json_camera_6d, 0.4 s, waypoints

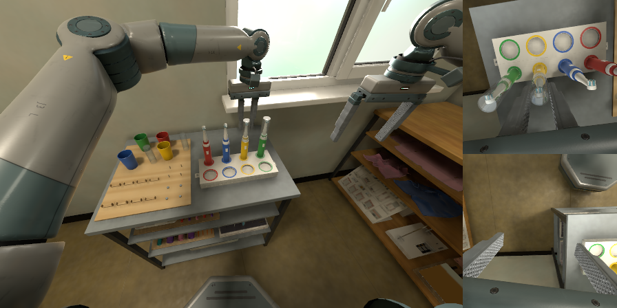R 379 -53 461, 0 72 70, -100 1 -1, 128. L 57 -111 595, 0 71 70, -98 13 -14, 31. Base. Camera 1324, 0 -71 -70
{"right": {"position": [0.379, -0.053, 0.461], "rotation": [0.014, 0.698, -0.716, -1.000, 0.011, -0.008], "gripper": 0.128}, "left": {"position": [0.057, -0.111, 0.595], "rotation": [0.194, 0.687, -0.701, -0.981, 0.134, -0.140], "gripper": 0.031}, "base": [0.000, 0.000, 0.000]}

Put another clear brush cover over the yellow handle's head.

{"right": {"position": [0.379, -0.053, 0.461], "rotation": [0.014, 0.698, -0.716, -1.000, 0.011, -0.009], "gripper": 0.128}, "left": {"position": [0.057, -0.112, 0.594], "rotation": [0.193, 0.686, -0.701, -0.981, 0.132, -0.141], "gripper": 0.042}, "base": [0.000, 0.000, -0.001]}
